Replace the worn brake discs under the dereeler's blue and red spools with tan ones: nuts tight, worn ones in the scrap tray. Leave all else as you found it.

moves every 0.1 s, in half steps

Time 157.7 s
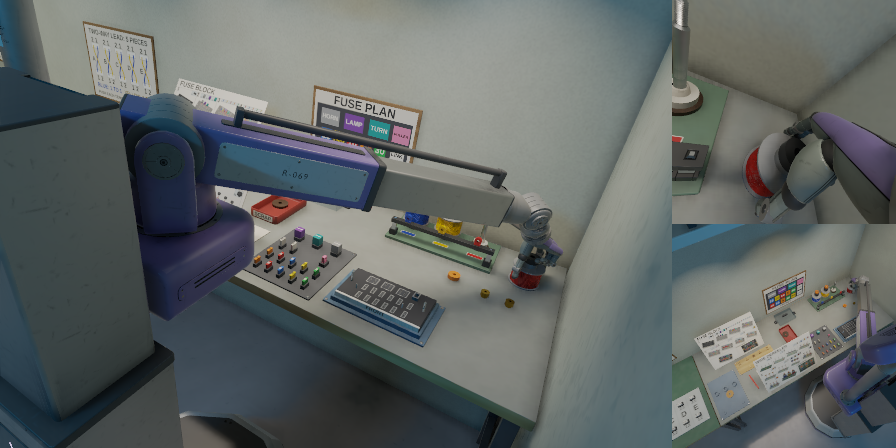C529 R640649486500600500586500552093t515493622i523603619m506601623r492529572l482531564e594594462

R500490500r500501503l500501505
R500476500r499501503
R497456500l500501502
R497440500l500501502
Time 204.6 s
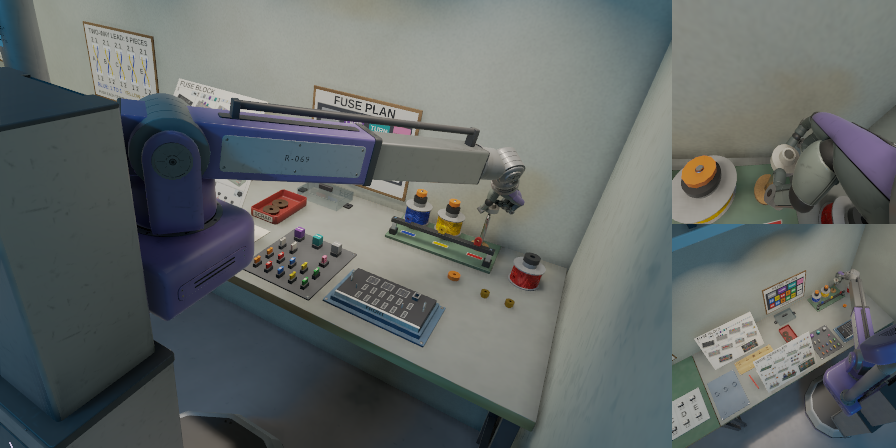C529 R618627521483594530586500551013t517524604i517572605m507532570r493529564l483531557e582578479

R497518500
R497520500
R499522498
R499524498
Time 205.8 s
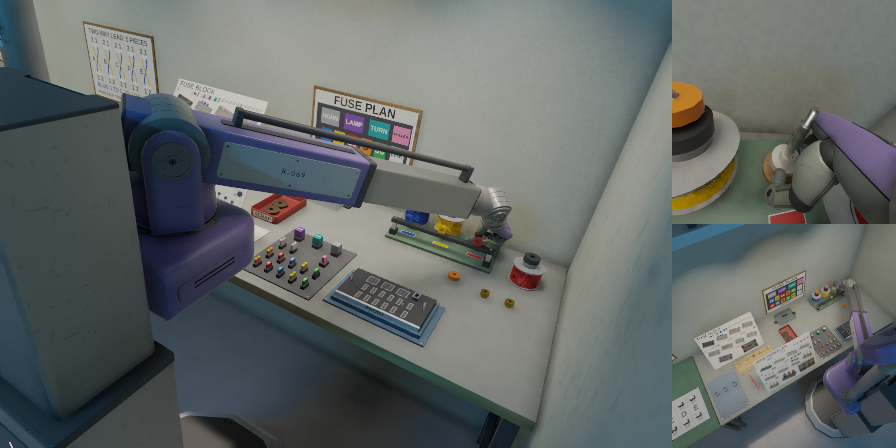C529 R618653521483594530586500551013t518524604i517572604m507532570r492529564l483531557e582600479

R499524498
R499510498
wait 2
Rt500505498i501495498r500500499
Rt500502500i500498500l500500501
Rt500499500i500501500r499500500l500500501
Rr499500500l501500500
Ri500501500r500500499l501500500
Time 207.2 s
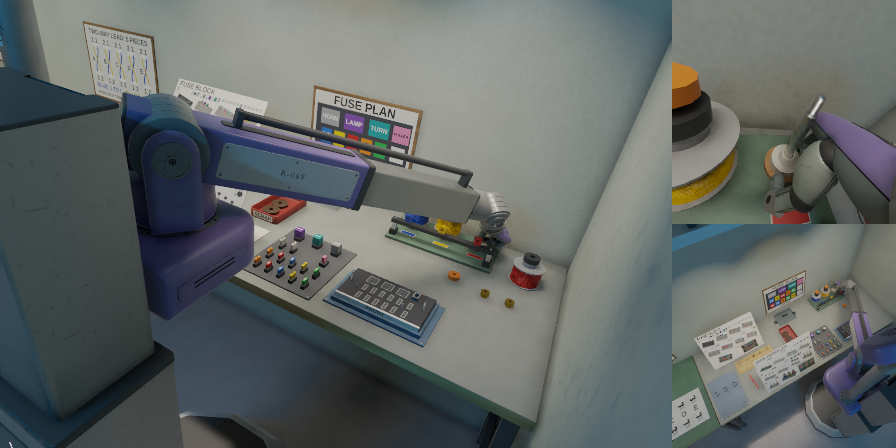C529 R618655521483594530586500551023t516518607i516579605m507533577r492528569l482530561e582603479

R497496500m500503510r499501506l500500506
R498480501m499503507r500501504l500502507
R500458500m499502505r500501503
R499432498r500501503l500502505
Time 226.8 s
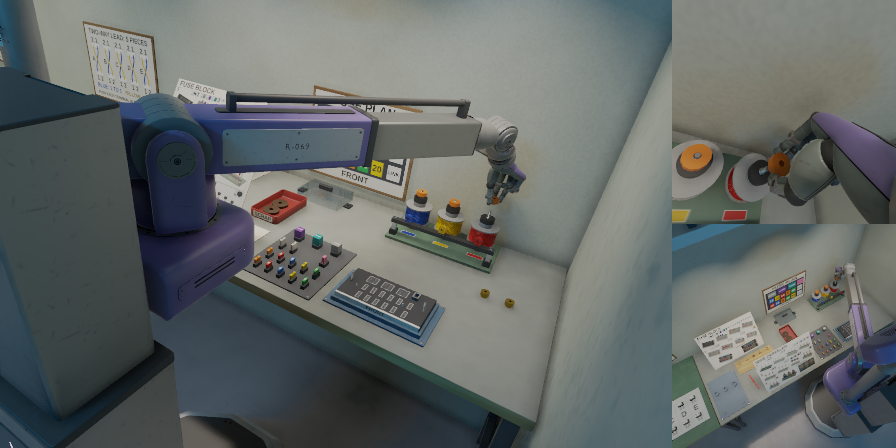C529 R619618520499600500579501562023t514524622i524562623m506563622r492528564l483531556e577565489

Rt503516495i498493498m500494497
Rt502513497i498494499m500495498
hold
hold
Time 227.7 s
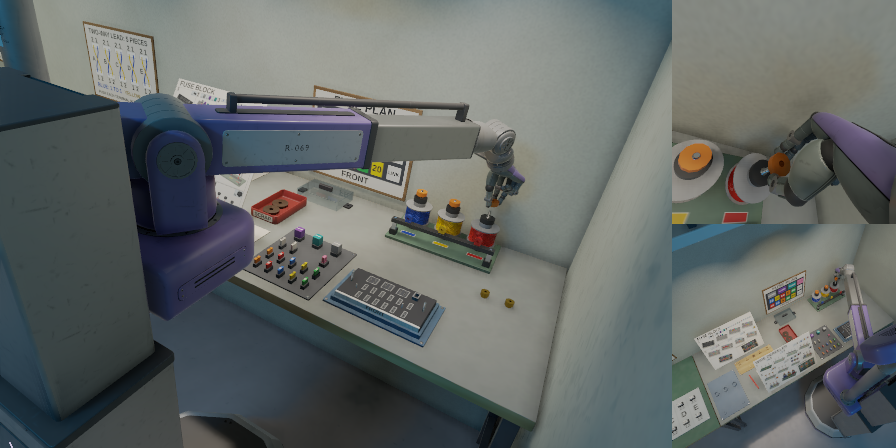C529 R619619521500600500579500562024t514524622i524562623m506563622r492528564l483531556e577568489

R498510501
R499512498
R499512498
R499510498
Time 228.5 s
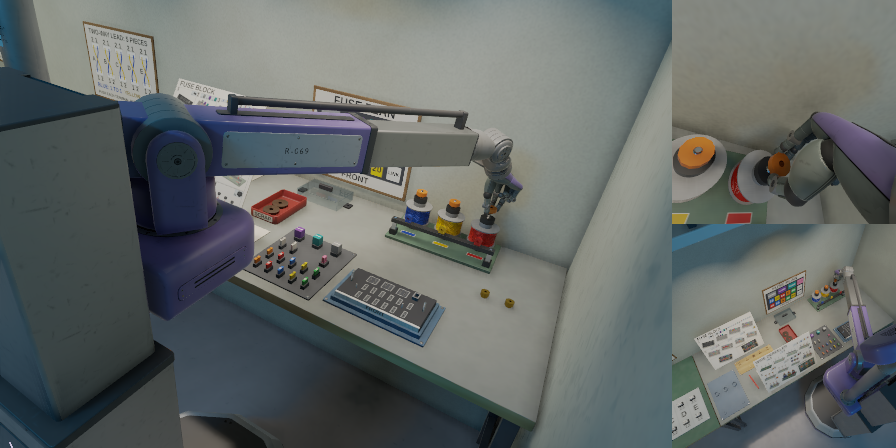C529 R619624521500600500579500562024t514524622i524562623m506563622r492528564l483531556e577572489

hold
hold
R497502500
R497508500
R499510498
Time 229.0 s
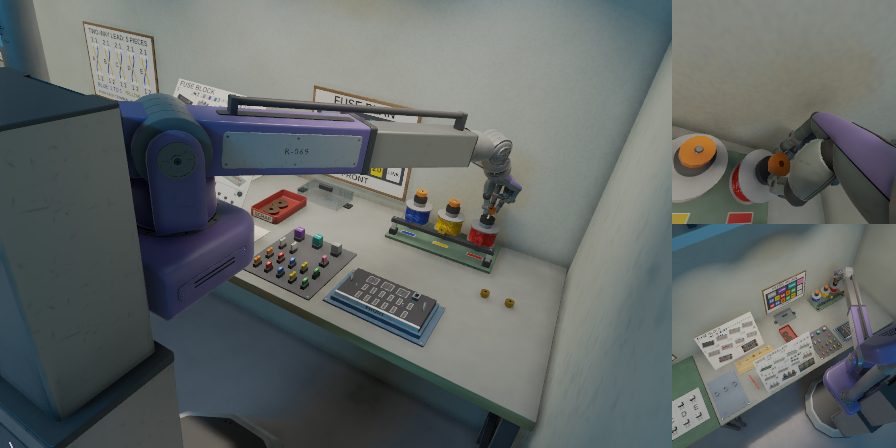C529 R619625521500600500579500562024t514524622i524562623m506563622r492528564l483531556e577573489

R499508498500506500500
R499504498500528500500
R499500498500554500500
R500500497500578500500t503515496i499493498m500494498
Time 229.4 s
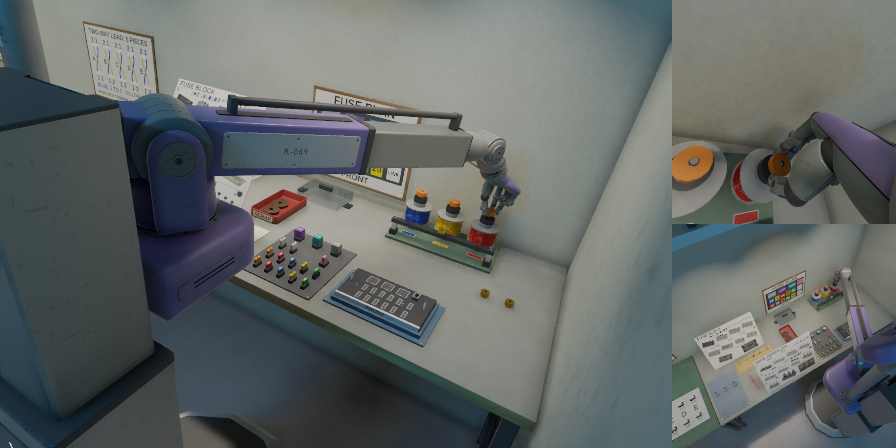C529 R619626521499600500590500544024t514524622i524562623m506564622r492528564l483531556e574574493

R500500497499586498500t504517495i499492498m499493497
R500498497499558498500t504519495i499491498m499492497
hold
Ri498491498
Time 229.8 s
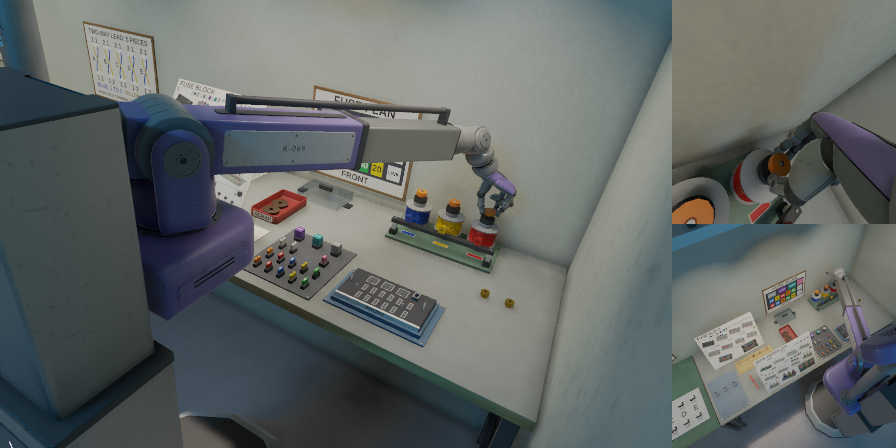C529 R619626520500600501600500505023t514524622i524562623m506563622r492528564l483531556e571574502

Rt503516495i498493498m500494497
Rt503513496i499494498m500495498
hold
Rt501507498i499497499m500498499r500500499
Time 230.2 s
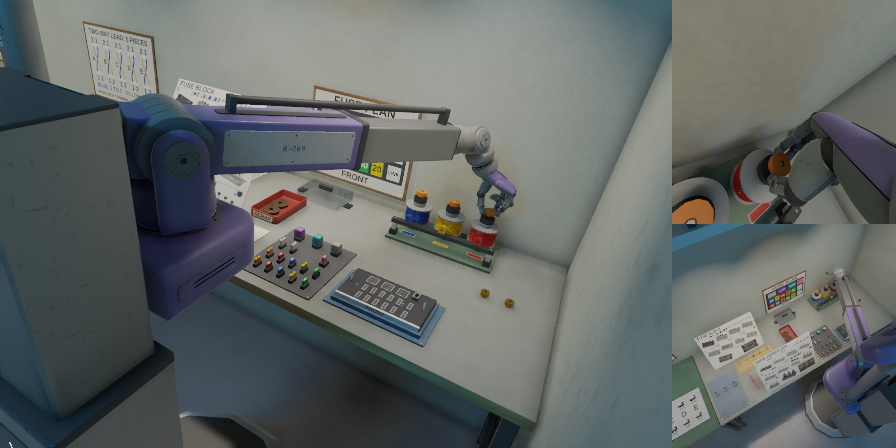C529 R619626520500600500600500505024t515523622i524562622m506563622r492528564l483531556e571574502

Rt499500500i499500500m500499500r500500499l501500500
Rm500501500r499500500l500500499
Rt500499500i500501500r499500500l500500501
Rm500501500r500500499l500500501
Rt501499500i500501500m500501500r501500500l500500501
Rt501496500i500505500m500505500
Rt501495500i500509500m500508500r500501505l500501505
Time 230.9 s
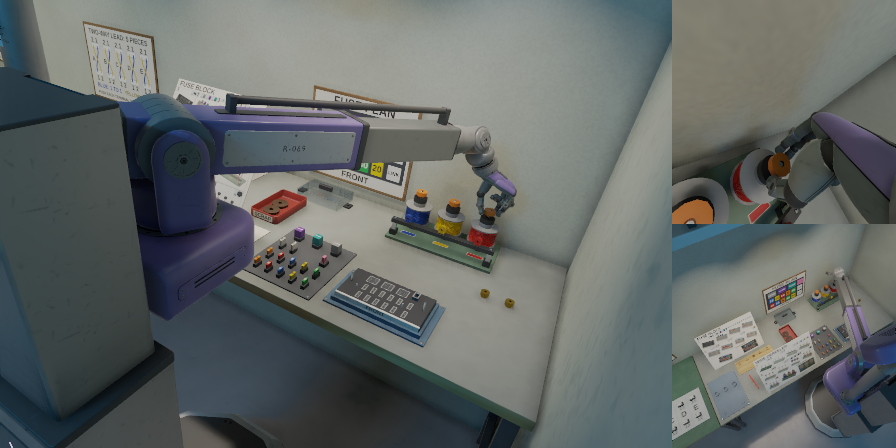C529 R619626520500600500600500505032t515519622i523567623m506567622r492528565l483530556e571574502

Rt500497500i500509500r499501506l500500505
Rt500501500m500505500l500501510
R484498516t500503500r499502506l500500505
R463500548t500504500r500502505l500500506
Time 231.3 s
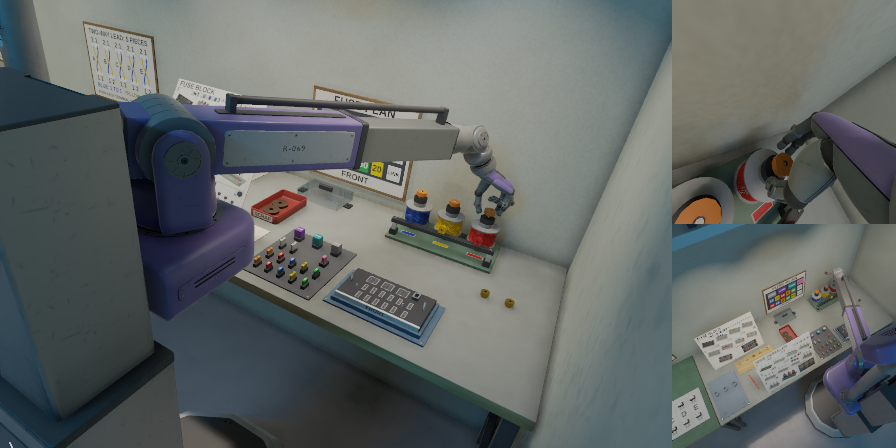C529 R617627523500600500600500505039t515519622i523574623m506574622r491530573l482531565e570574503

R464500535r500501503l500500505
R491498477m500499500r500501503
R505498431l500501502
R493498410m499495500r500500502l500501502
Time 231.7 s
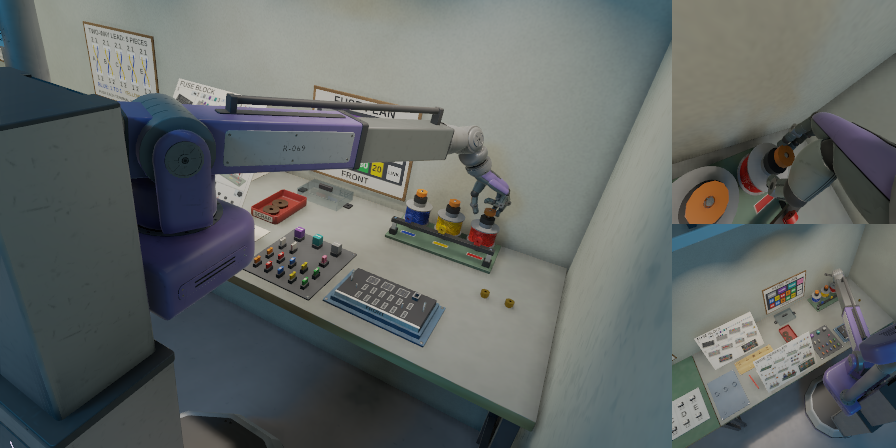C529 R615627519500600500600500506043t515521622i525580623m507578623r491532577l482531569e566574502

R504498432m499492499
R550498477i498490500m500497500l500501502
R564498521m500500499
R528500547i500499500m500501500
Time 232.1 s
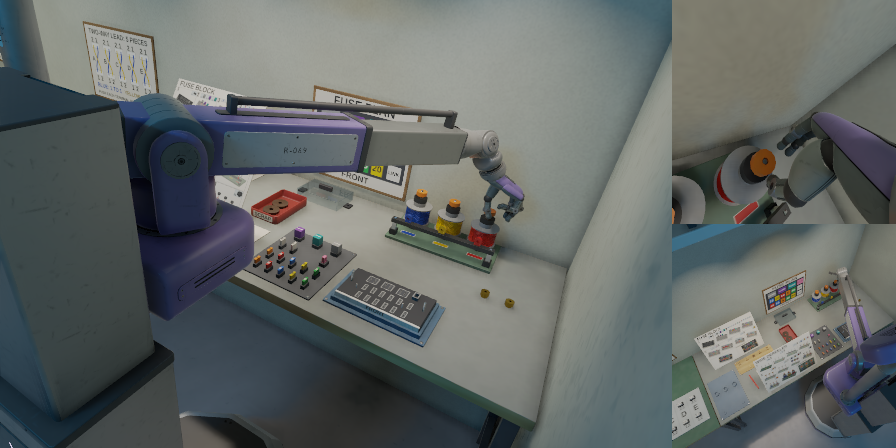C529 R623627516500600500600500505037t514521622i523573623m506573623r491531578l482532570e573574497

R497498556
R505496563t505501500
R491498557t511506500
R449500538t510512499
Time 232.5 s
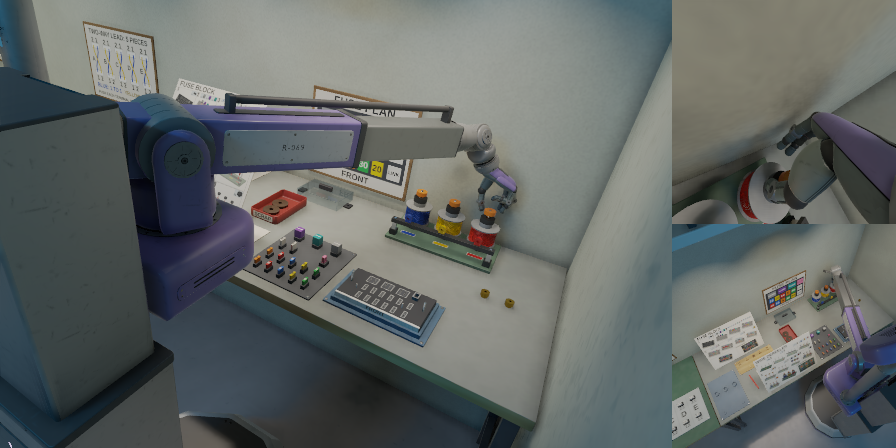C529 R621627528500600500600500505039t515519622i523574623m506574623r492531578l482532570e574574508

R434500497t503506499
R470496453t499501500
R498498423
R493500410
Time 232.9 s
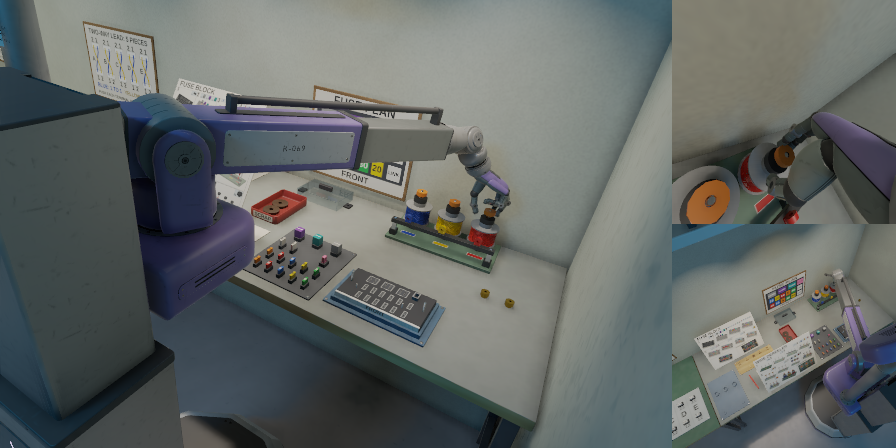C529 R615627519500600501600500506042t516522622i525581623m507579624r492531578l482532570e566574502

R506498432t499499500m498491499
R550498477i498489500
R564498521m500499500
R528500547i500499500
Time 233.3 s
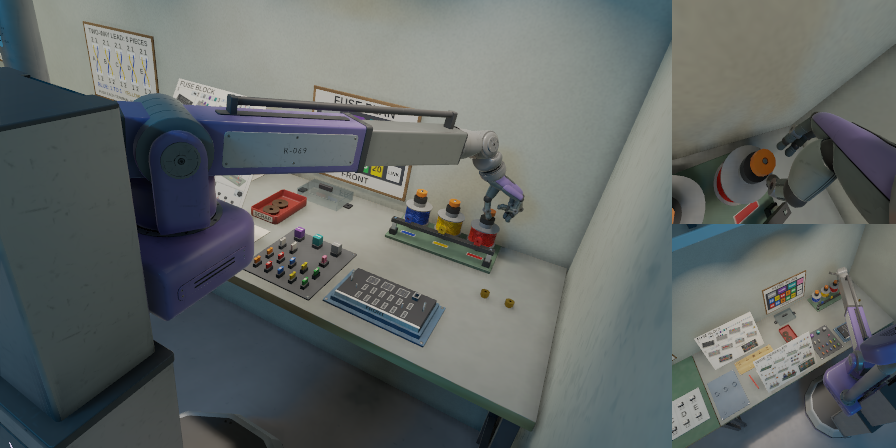C529 R623627516500600500600500505036t514521622i524573623m506573623r491531578l482532570e573574497

R498498557
R505496563m500501500
R491498557t510506500
R449500538t510512499
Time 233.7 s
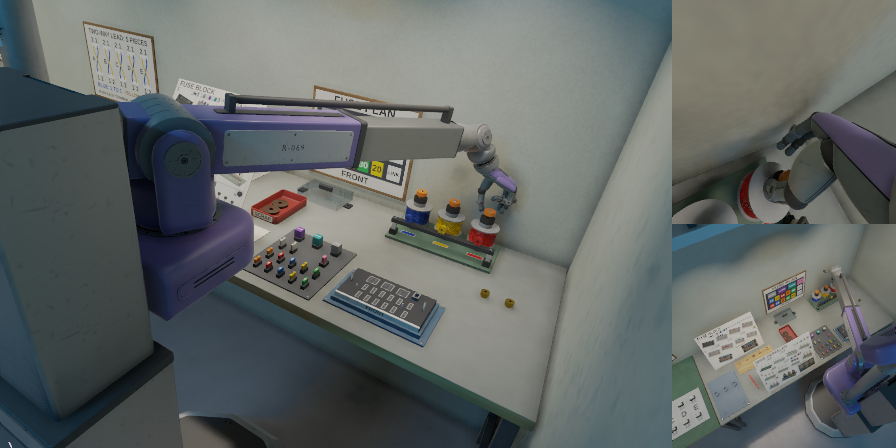C529 R621627528500600500600500505039t515519622i524573623m506574623r492531578l482532570e574574508

R436500499t504507499
R471496455t500501500
R498496423t498499500
R493498410
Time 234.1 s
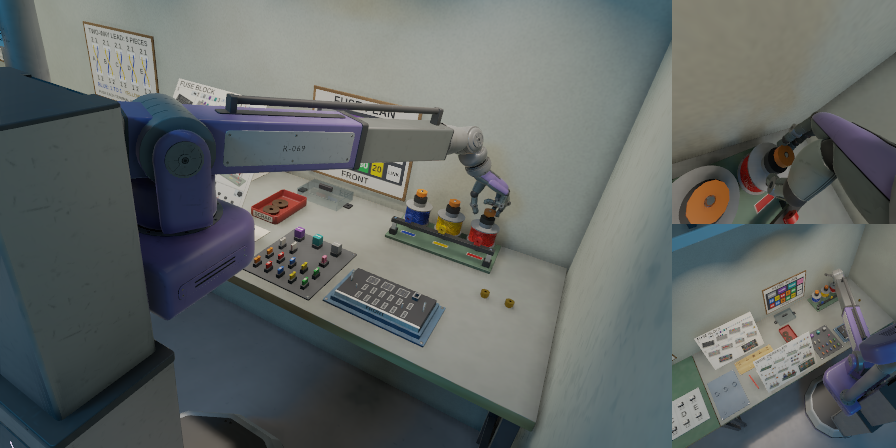C529 R615627518500600501600500506042t516522622i526581623m507578624r492531578l482532570e566574501

R506500432m499491498
R550498477i498489500m500497499
R562498523
R528498547i500499500m500501500
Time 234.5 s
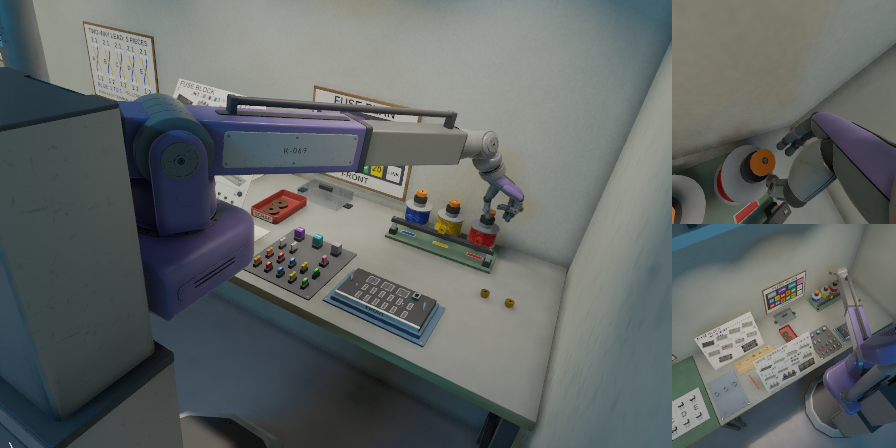C529 R623627516500600500600500505037t515521622i524573623m506573622r492531578l482532570e573574497

R498498557i500501500
R505498563
R491498557t509506500
R449500538t509512499
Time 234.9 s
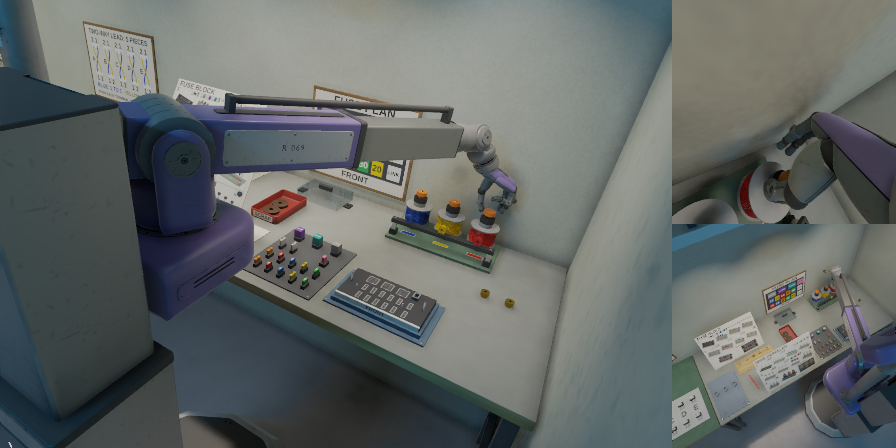C529 R621627528500600500600500505039t515519622i524574623m506574622r492531578l482532570e574574508

R436500499t503506500
R472496453t500501500
R498496423
R493498410t498499500
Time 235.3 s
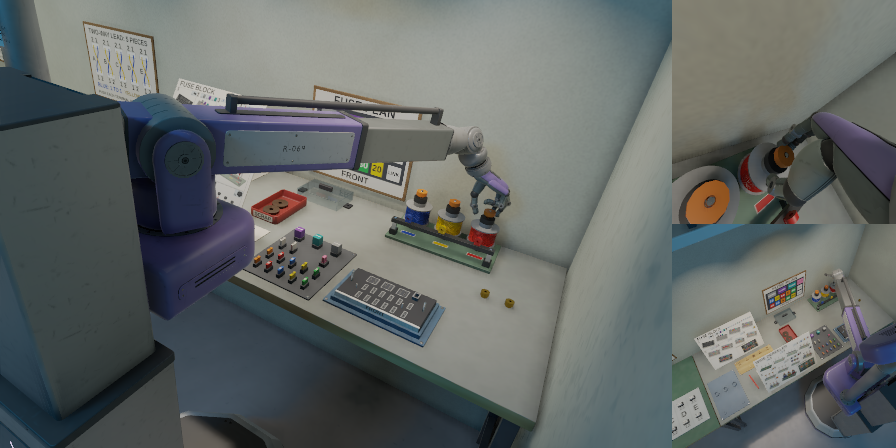C529 R615627519500600501600500506042t516522622i526581623m507578623r491531578l482532570e566574502

R483500427t499499500m498492499
R485498461i498489500m500497500
hold
Ri500499500
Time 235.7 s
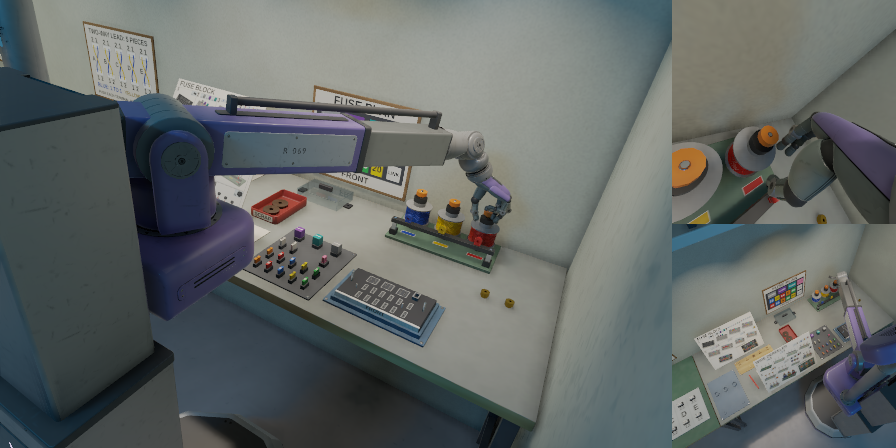C529 R613627511500600500600500505036t515521622i524572623m506573623r492531578l482532570e564574493

Rm500501500
R499498498
R504498499
R543498509
R574498522
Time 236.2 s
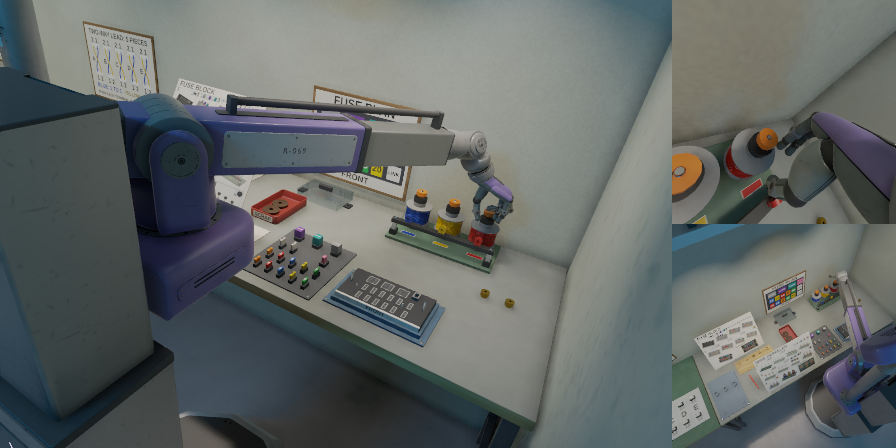C529 R616627512500600500600500505037t515521622i524573623m506574623r491531578l482532570e567574494

R549500539
R507498551
R498496560
R503498564t508503500
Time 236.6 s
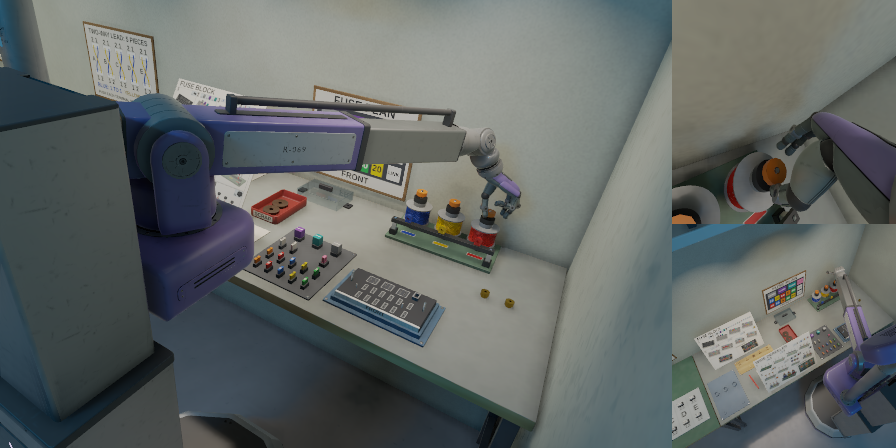C529 R623627521499600500600501505046t507512622i524574623m506574623r492531578l482532570e574575503

R471500549t511510500
R432500521t507511499
R447498473t501503500
R490496436t498500500
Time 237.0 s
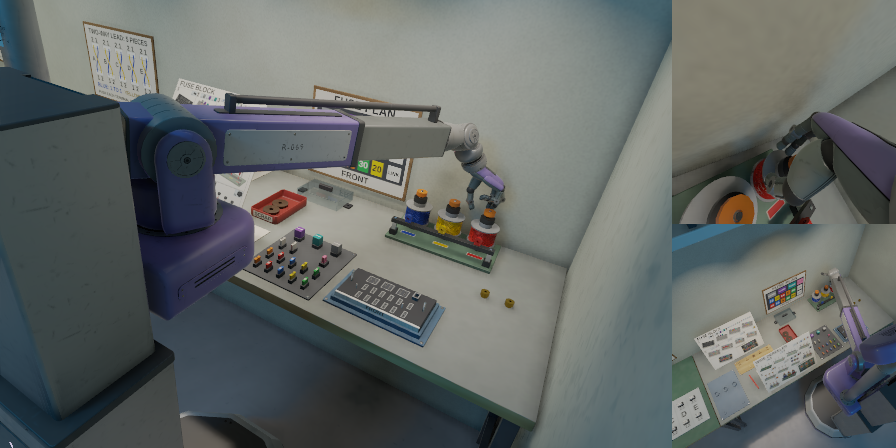C529 R614627526500600500600500505036t518523622i524574623m507575623r492531578l482532570e566575507

R501498417
R494500414m498492499
R526500453m499493499
R563498500i498490500m500498500
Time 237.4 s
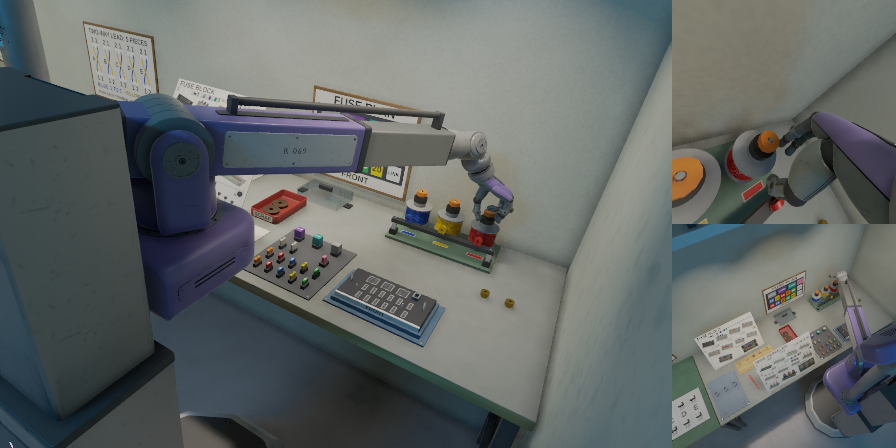C529 R615627513500600501600500505039t515522622i525578623m506574623r492531578l482532570e567575494

R551498538i499497500
R509498552i500499500m500501500
R498498560i500501500m500501500
R503498564t508502500
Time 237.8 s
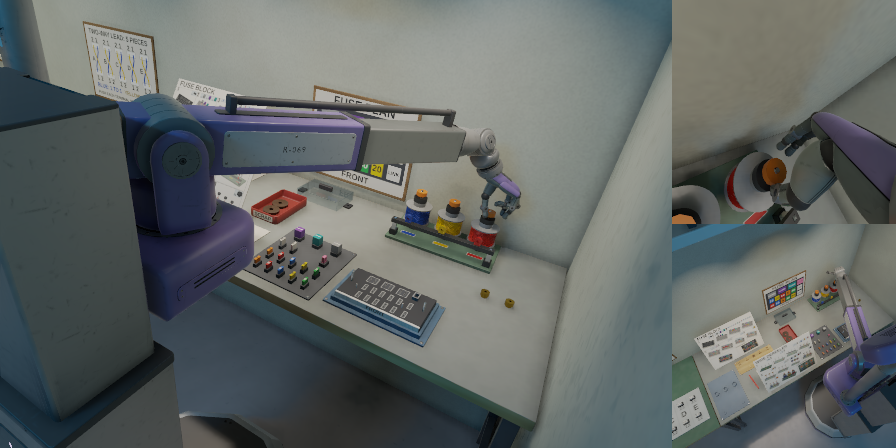C529 R622627521499600500600501505045t506513622i524573623m506573623r492531578l482532570e574575503

R471498549t511510500
R434498521t507511499
R447498473t501503500
R488498438t499500500
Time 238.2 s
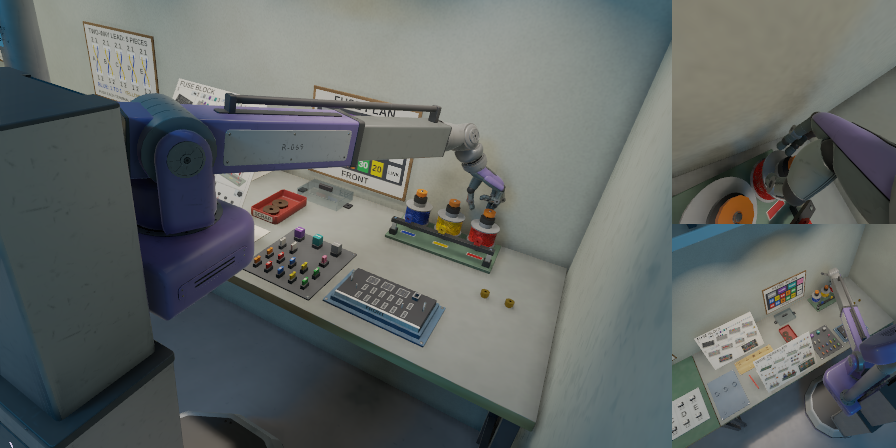C529 R615627528500600500600500505036t517522622i524574623m506574623r492531578l482532570e566575507

R501498417t498499500
R494500414m498492499
R525500451t499499500m499493499
R564498501i499490499m500499500
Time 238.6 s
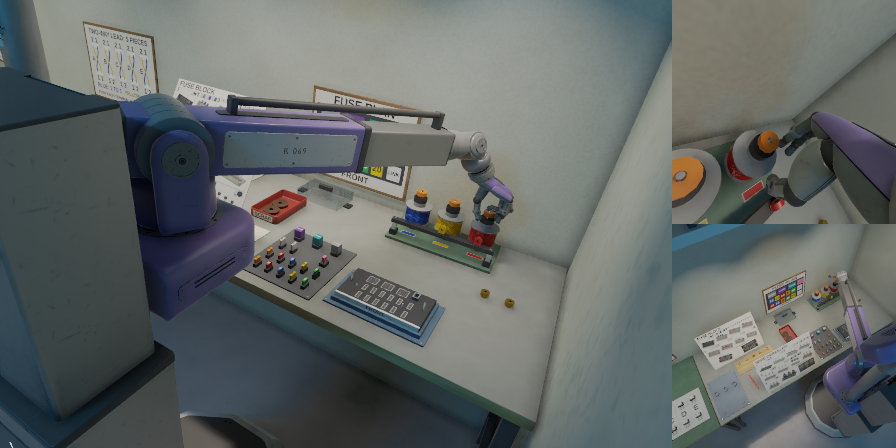C529 R616627512500600501600500505037t515522622i524576623m506573623r492531578l482532570e567575494

R551498538i500497500
R509498552i500500499
R497498558i500501500
R503498564t508503500i500501500
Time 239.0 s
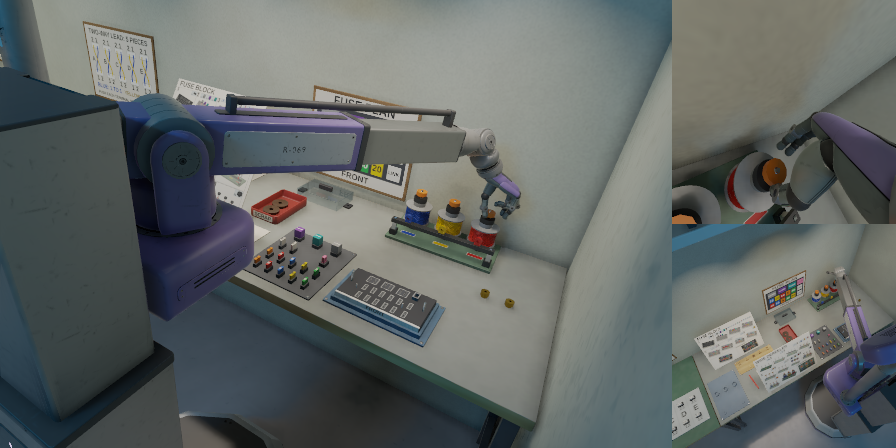C529 R622628521499600500600501505045t506513622i524573623m506574623r492531578l482532570e574575503

R473498548t511510500
R433498520t507511499
R447498473t501503500
R488498438t498500500
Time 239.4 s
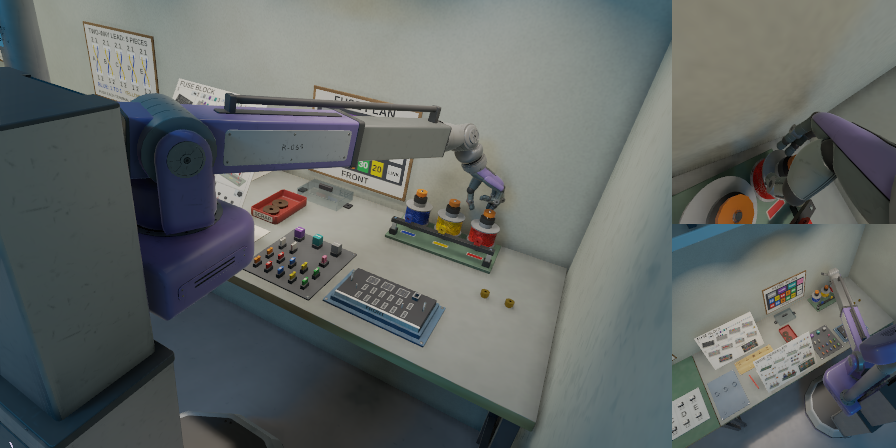C529 R614628526500600500600500505036t518523622i524574623m507574623r492531578l482532570e566575507

R501498417
R494498414m497492499
R526498453m498492499
R565498499t500499500i498489500m500498500
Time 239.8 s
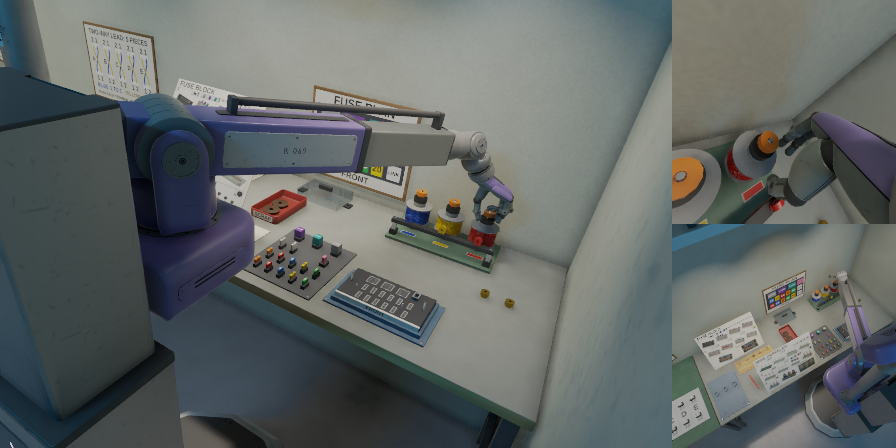C529 R617627512500600501600500505037t515522622i524576623m506574623r492531578l482532570e567575494

R550500536i499497500
R509498552m501501500
R498496560i500501500
R505496560502498499500t509500501
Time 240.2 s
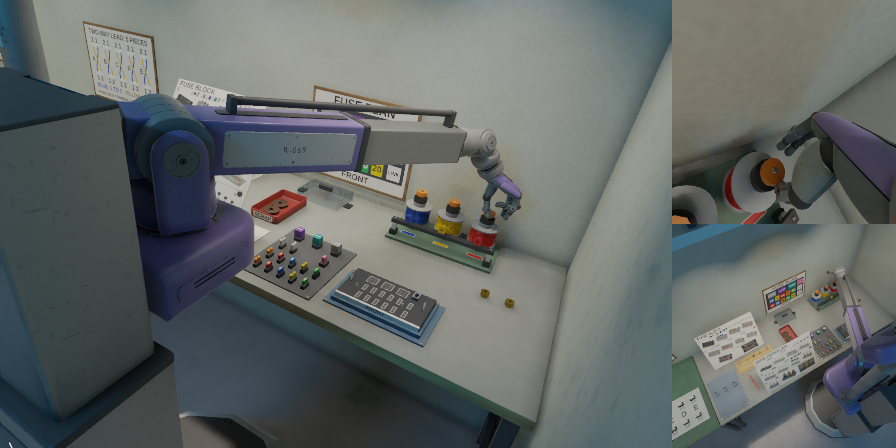C529 R623628520500600500600500505039t499519621i523573623m507573623r492531578l482532570e574575503

R487496524502488499500t519503502
R462494485502472499500t527509502
R466496475500442500500t527513500
R486498483500416500500t509507499
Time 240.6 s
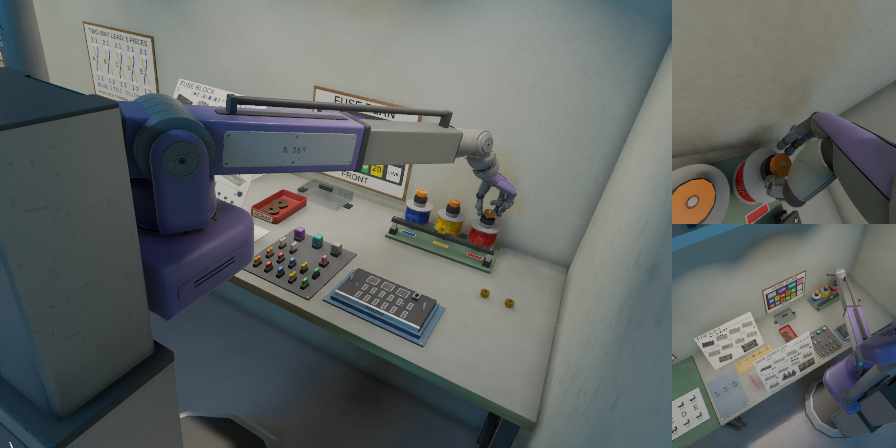C529 R618627521500600500596500529037t519521622i523573623m507574623r492531578l482532570e571575497

R497498492500400500500t498501500
R499496496503404501500t493498500
R501496497504438499500t493498500
R500496497
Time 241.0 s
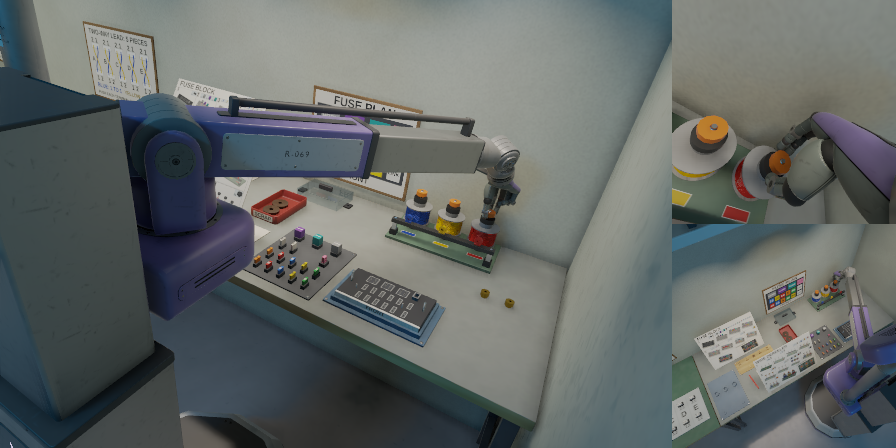C529 R619627520501600500562500579036t517522622i523573623m507574623r492531578l482532570e581575486

R499498498501496502500
hold
Rt500499500
Rt500501500i500497500m500498500
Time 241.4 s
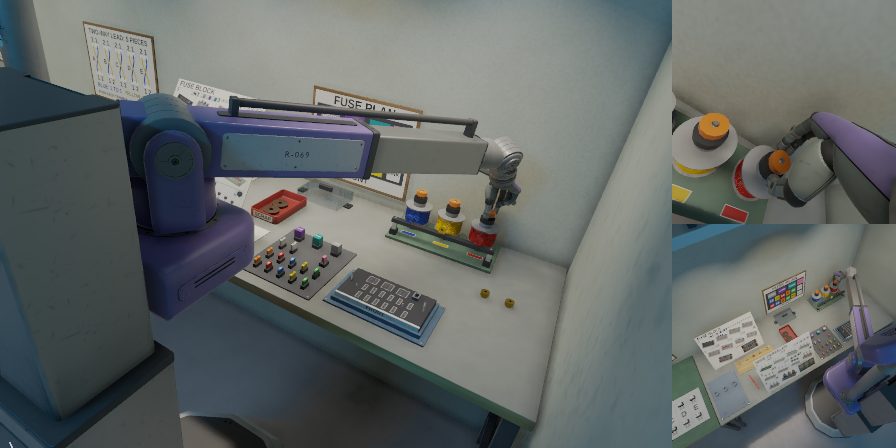C529 R619627520500600500560500580036t515522622i523573623m507574623r492531578l482532570e582575485

Rt500505500i500494500m500494500
Ri500494500
Ri500494500m500494500
Rt500504500i500495500m500494500
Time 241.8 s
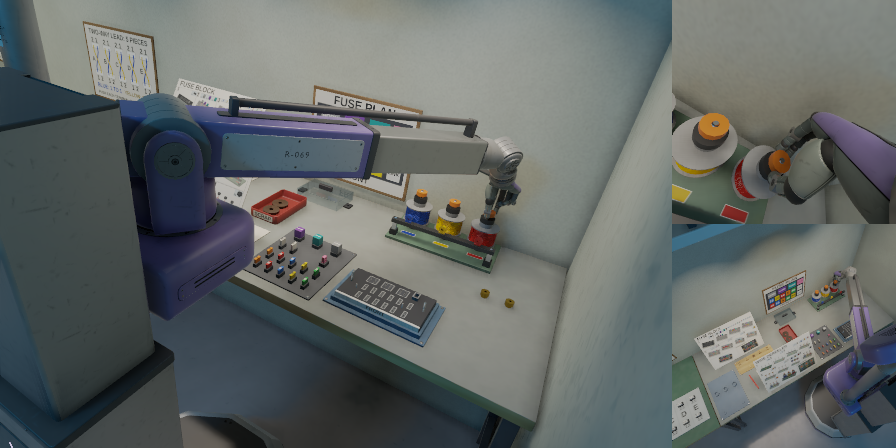C529 R619627520500600500561500580027t515526622i524568623m507568623r492531578l482532570e582575485

Rt500499500i500498500m500499500
Rt501511497i499493498m499494497r500500498l501500499
Rt502522492i498487497m499489495r500499496l502499496
R496498498500504500500t503529488i498483495m499485493
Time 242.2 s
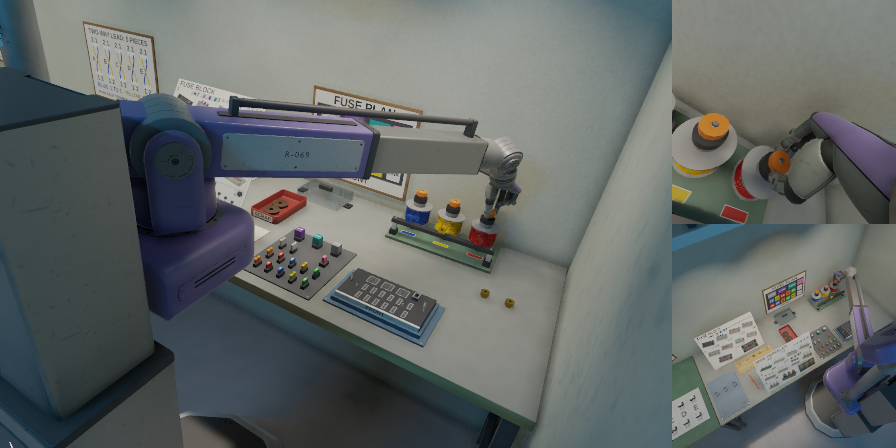C529 R619627520500600500561500580024t515527622i524567623m506567623r492531578l482532570e582575485

R496496498500522500500r500499496l502499496
R499496498500546500500i498482495m499485494r500499496l502499496
R499496498499568498500t506527489r500499496l501499496
R498496497499584498500t509528489i497484496m499484494r500499496l501499496
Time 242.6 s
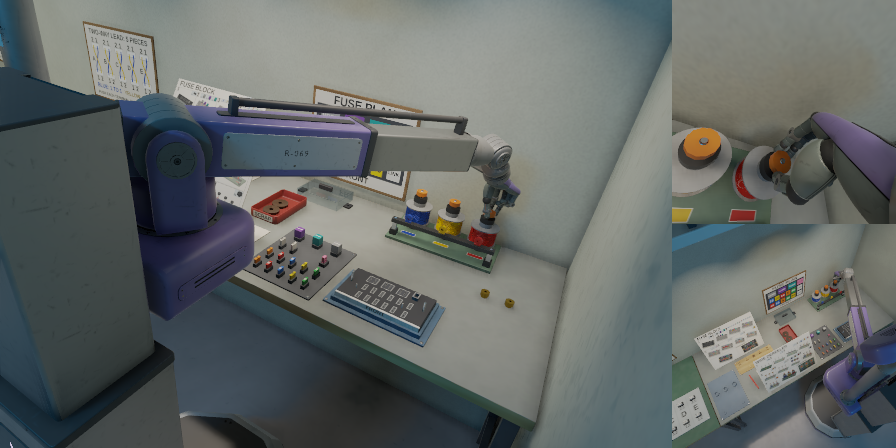C529 R619628520499600500582500558021t509529621i525564623m506567623r492530573l484530563e576575490

R498496497499590498500r500499496l501500497
R499496496499584498500t513528489m500482493r500499496l501500497
R501496494499556498500t512527488m499481492r500499496
hold
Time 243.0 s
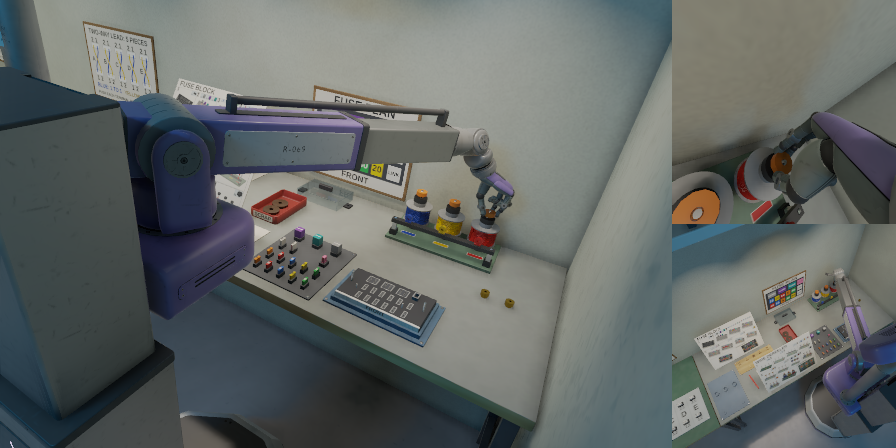C529 R618627521500600501600500507020t510529621i525562623m508569624r492529569l484530559e569575501

Rt513527488i496488496m498480491r500500496l500501499
hold
Rt511521492i497490497m500485494
Rt503507498i499496499m499495498r500500501l500500501
Rt499500500i500499500m499500500
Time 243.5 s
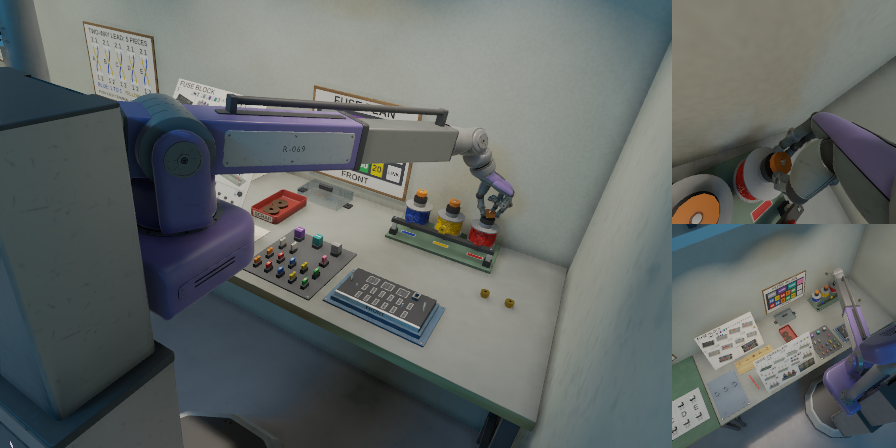C529 R618627521501600500600499506022t510529621i526563623m506569623r492529567l483530558e569575502

Rt499499500i499500500m499501500
Ri499500500
Rt500500499i499500500m500502500l501499500
Rt500498499i499501499m500504500
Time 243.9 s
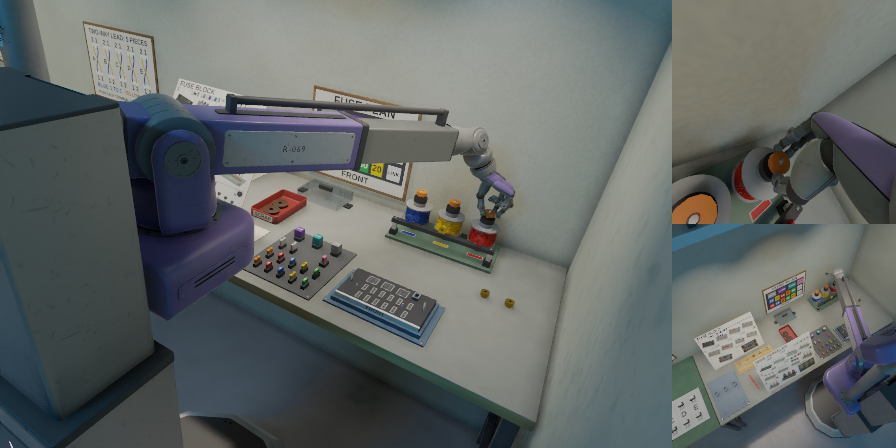C529 R619627520501600500600499505026t510527621i527567623m506570624r492528568l484530558e569575502

Rt502494500i499506500m500506500r500500503l500500502
Rt504489500i499511499m500508499r499502505l499502506
Rt504489501i497514499m501509499r499501506l499501508
R497498500t503489501i498512500m501510500r499502505l499501505
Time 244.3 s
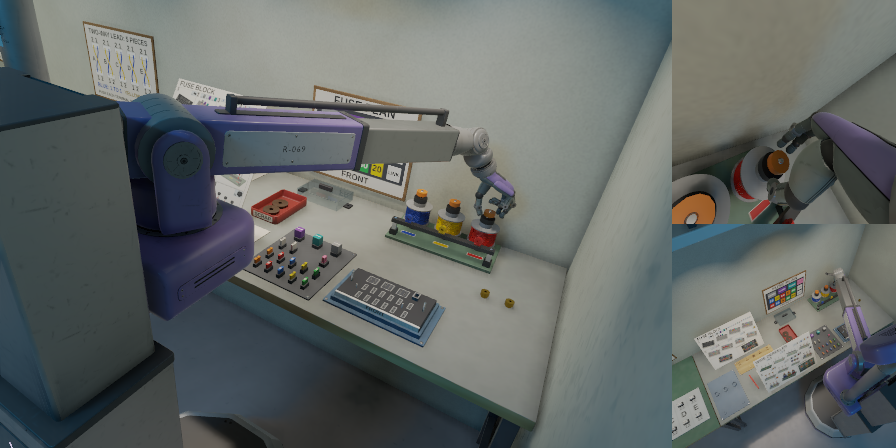C529 R619627520500600500600500505048t513516621i524579622m506580623r491530574l483531564e570575502

Rt502492501i499509501m500508500
Ri500504501m500504500r500501503l500501502
R499498498l500502505
hold
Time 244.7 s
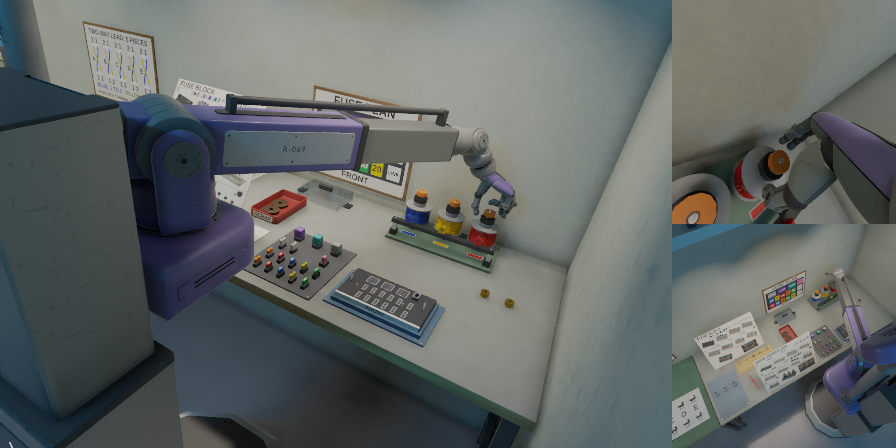C529 R619627520500600500600500505060t515510622i524585623m506585623r491531577l482532568e569575502

hold
R499494498
R499478498
R498456497l500500501
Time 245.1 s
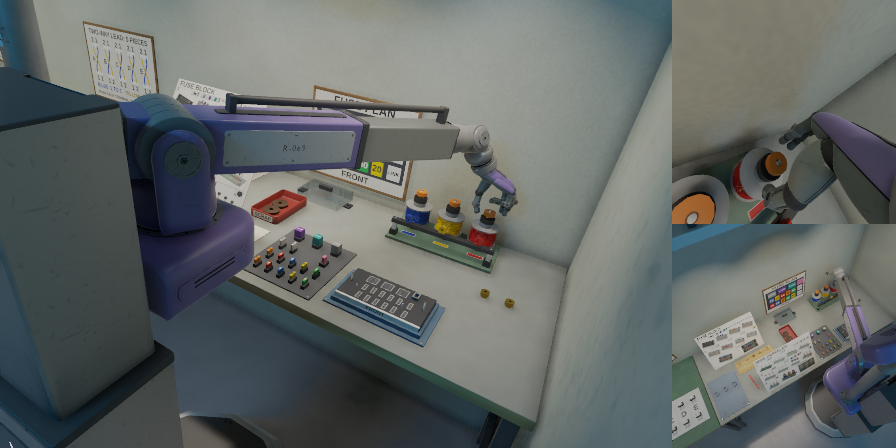C529 R619624520500600500600500505060t515510622i524585623m506585623r491531578l482533570e570573502

R493432490500496500500
R486416476500488500500
R471426447500472500500
R457444420500458500500
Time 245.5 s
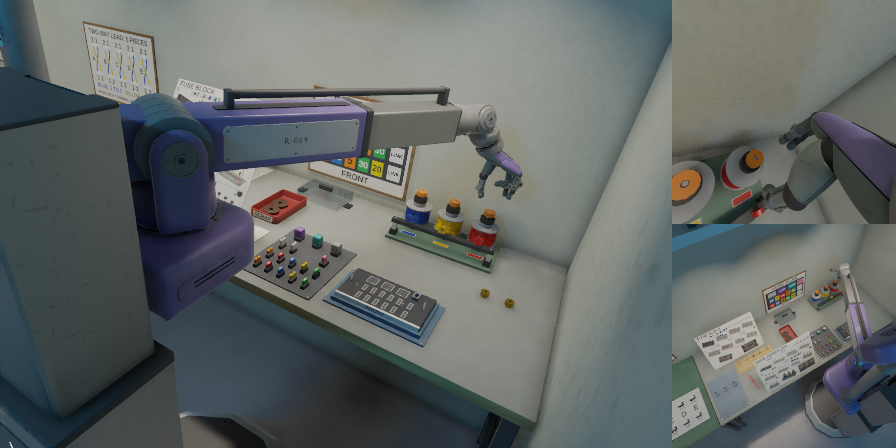C529 R614610513501600500598500519060t515510622i524585623m506585623r491531578l482532570e567560494

R448458405500450500500
R446462401501448502500
R448466407500450503500
R453470416500454500500
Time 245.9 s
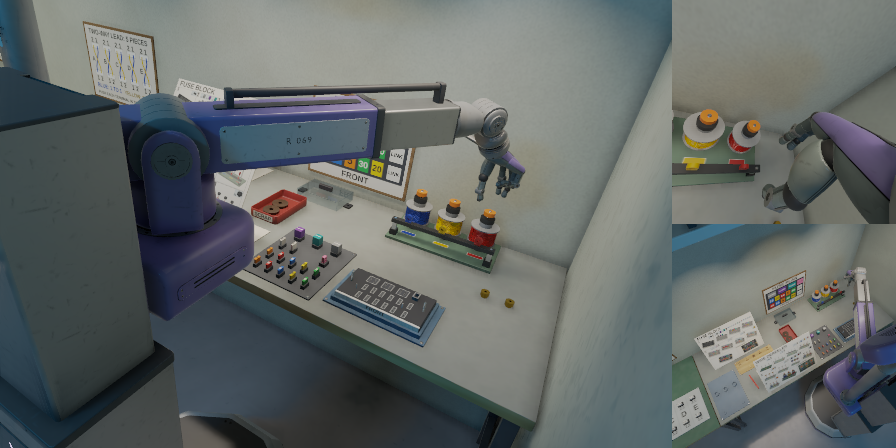C529 R603602493501600500585500553060t515510622i524585623m506585623r491531578l482532570e559554469

R464478435500464500500
R476484456501476502500
R487492478500488503500
hold
